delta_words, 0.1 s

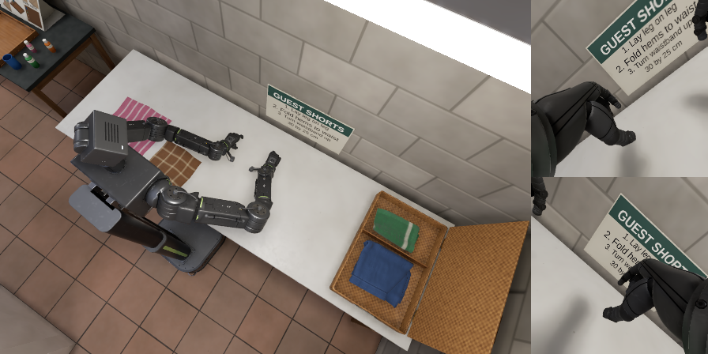R 71 1404 612, 8 94 34, 39 -34 86, 31, tips 13 9 105, 13 69 105, 5 37 62, -8 34 55, -18 33 50. L -103 1403 705, 25 94 25, -50 34 -80, 31, tips 13 -9 104, 13 -69 105, 5 -36 62, -8 -34 55, -18 -33 50. Base. Camera 1583, 3 94 34, 100 -3 0

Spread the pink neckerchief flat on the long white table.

R open 1t500500500i500500500m500500500l499500500 L right 0 close 1t500500500i500500500m500500499r500500499l500500500 B487563504
